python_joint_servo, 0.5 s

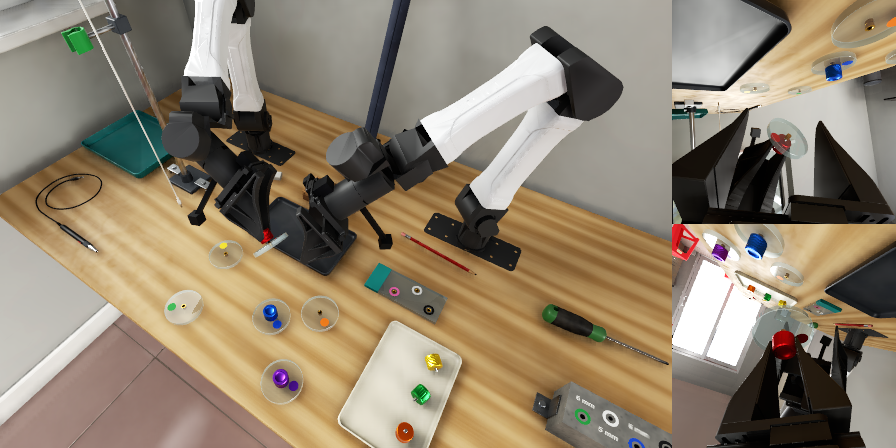R joints 30 -3 126 10 42 -72, 357 -18 126, 6 89 -46, -81 -23 -54, 24. L joints 45 -17 142 1 88 -20, 316 54 93, 55 -61 -58, 83 50 26, 75. Camera 618 311 634, -53 -35 -77, -54 84 -1
right.servo_j([0.518, -0.046, 2.192, 0.175, 0.738, -1.262])
right.gripper.move(0.024)
left.servo_j([0.792, -0.298, 2.473, 0.011, 1.537, -0.353])
left.gripper.move(0.075)

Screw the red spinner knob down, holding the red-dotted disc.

right.servo_j([0.412, -0.017, 2.412, -0.424, 0.293, -1.831])
right.gripper.move(0.014)
left.servo_j([0.358, -0.209, 2.473, -0.204, 0.867, 0.331])
